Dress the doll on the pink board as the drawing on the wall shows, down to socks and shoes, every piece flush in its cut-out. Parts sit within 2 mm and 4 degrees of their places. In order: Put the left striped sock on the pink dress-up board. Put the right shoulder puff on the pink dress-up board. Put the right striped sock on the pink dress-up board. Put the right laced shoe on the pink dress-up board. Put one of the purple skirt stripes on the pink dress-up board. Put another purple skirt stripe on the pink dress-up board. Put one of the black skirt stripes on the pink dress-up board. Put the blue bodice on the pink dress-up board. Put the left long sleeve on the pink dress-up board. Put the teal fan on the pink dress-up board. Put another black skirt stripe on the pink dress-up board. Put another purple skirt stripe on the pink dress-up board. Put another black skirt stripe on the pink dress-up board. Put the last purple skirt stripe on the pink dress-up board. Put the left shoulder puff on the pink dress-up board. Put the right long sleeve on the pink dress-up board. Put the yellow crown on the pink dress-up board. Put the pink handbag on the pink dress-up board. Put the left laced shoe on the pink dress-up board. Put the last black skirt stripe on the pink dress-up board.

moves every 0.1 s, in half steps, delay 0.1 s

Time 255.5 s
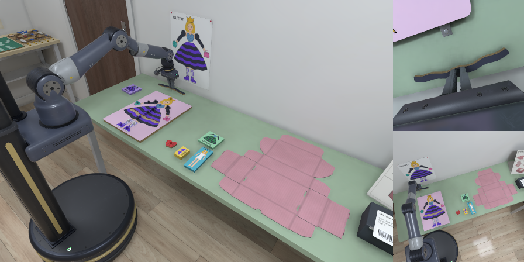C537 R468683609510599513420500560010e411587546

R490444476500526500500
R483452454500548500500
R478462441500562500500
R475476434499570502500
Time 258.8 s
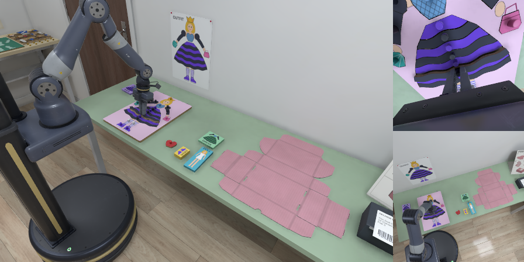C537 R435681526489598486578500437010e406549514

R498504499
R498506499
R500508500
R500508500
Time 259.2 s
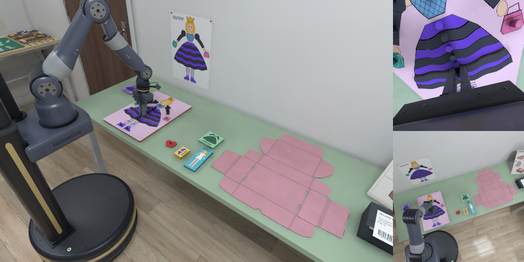C537 R435682526489598486578500437010e407550514

R498508499
hold
hold
hold
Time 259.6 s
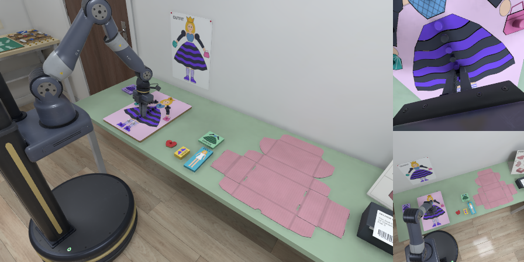C537 R435683526489598486578500437010e407550515

R501500498502500501514
hold
hold
hold
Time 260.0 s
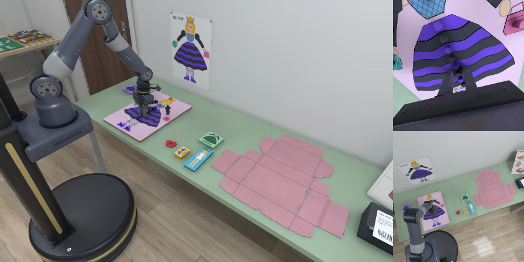C537 R435683526488598486578501437024e408551514

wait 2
R498476499
R497454501
R499438502
R501428506501498498500
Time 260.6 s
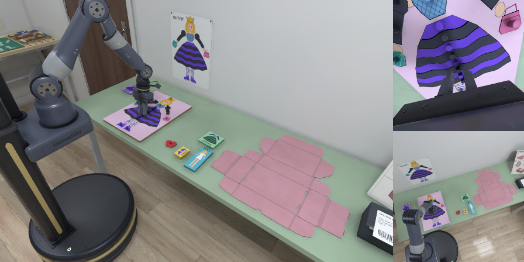C537 R435677526488598486578500437024e403545512

R500416514501496498500
R500410524503494499500
R504412537506492499500
R505420549507490497500
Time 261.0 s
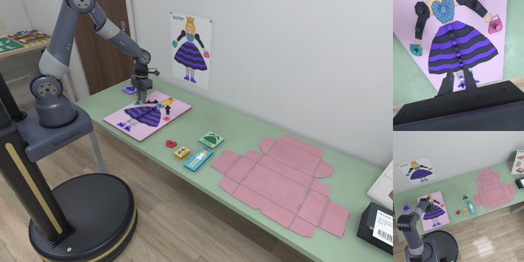C537 R436659531490599488580501440024e392537507

R505438569508486496500
R508458583509484494500
R507478588512484494500
R507492585512484494500
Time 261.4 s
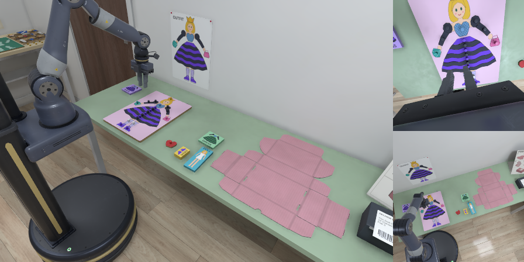C537 R437647547495600493586501449024e388536510

R508500576510484492500
R506500565509486494500
R504500537
hold
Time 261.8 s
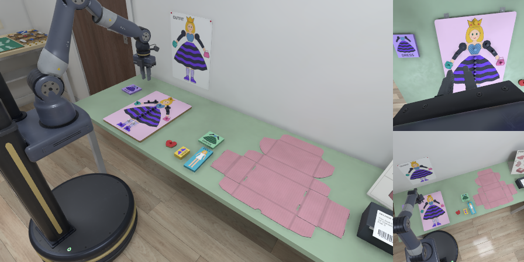C537 R439646562500600500591500458024e388538516

hold
hold
hold
hold
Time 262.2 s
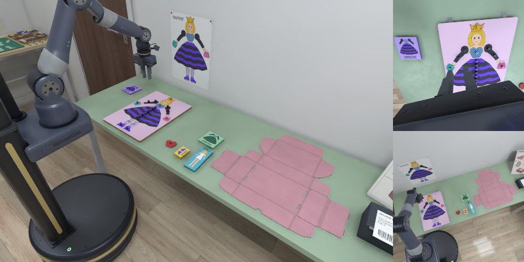C537 R439647562500600500591500458024e389538516

hold
hold
hold
hold
